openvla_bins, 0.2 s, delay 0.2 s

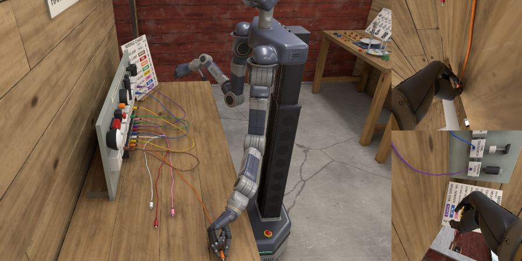R -111 -339 2018, -36 20 91, -88 25 -41, 13, tips 15 27 125, 15 66 125, 6 44 74, -10 41 66, -21 40 59. L 87 412 1054, 12 94 -31, 99 -8 13, 2, tips 15 -34 124, 16 -58 126, 7 -44 69, -9 -40 61, -21 -40 55. Base. Camera 1733, 0 -85 -52

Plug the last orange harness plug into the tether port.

128 128 128 128 128 128 33 128 128 128 128 128 128 128 128 128 128 128 128 128 128 128 128 125 126 128 130 129 0 129 125 127 129 131 126 128 128 127 128 128 127 128 128 127 128 128 128
